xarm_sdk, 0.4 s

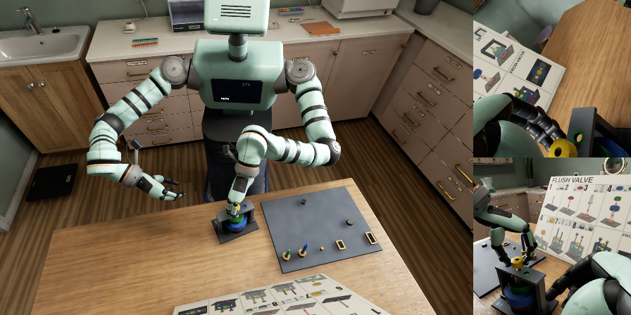R 559 -141 167, -45 59 -67, 80 61 0, 18, tips 12 18 104, 13 60 105, 5 37 63. L 583 23 127, 0 0 -100, -96 27 0, 19, tips 13 -23 104, 20 -55 105, 6 -54 105. Base. Camera 939 42 772, -64 -3 -77, -6 100 1
right.set_servo_cartesian([558.5, -141.4, 167.5, 179.7, -47.8, 127.6])
right.set_gripper_position(187)
right.move_thumb(12.5, 18.1, 104.0)
right.move_index(13.0, 60.1, 105.0)
right.move_middle(5.1, 36.6, 62.6)
left.set_servo_cartesian([583.1, 23.4, 126.7, -179.9, -0.2, -105.4])
left.set_gripper_position(199)
left.move_thumb(12.8, -23.2, 104.0)
left.move_index(20.2, -54.8, 105.2)
left.move_middle(5.7, -54.5, 104.8)
base.move(0.0, 0.0, 0.0)

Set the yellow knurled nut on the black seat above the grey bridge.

right.set_servo_cartesian([558.6, -141.6, 167.4, 179.7, -47.8, 127.5])
right.move_thumb(12.2, 17.8, 104.0)
right.move_index(12.5, 60.5, 104.9)
right.move_middle(5.1, 37.0, 61.7)
left.set_servo_cartesian([582.6, 23.2, 118.0, -179.9, -0.1, -105.4])
left.set_gripper_position(41)
left.move_thumb(13.7, -34.4, 100.8)
left.move_index(19.1, -48.1, 103.3)
left.move_middle(5.5, -48.8, 102.8)
base.move(0.0, -0.1, 0.0)
